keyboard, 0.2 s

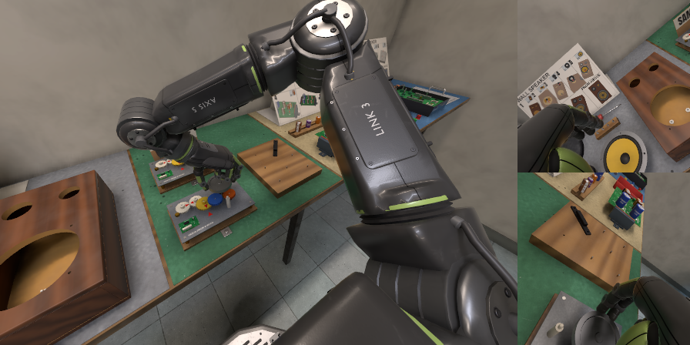R -101 340 343, 0 100 1, 87 0 50, 55, tips 15 12 124, 24 82 126, 7 82 125, -10 43 56, -22 42 51. L -414 80 -79, 0 100 0, 55 0 -84, 96, tips 15 12 123, 21 -106 124, 4 -106 125, -13 -107 122, -28 -104 102. Base. Head -33 42. Camera 433, 0 67 74, 100 0 0

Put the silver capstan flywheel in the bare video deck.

R> a1 f1 s1 x15
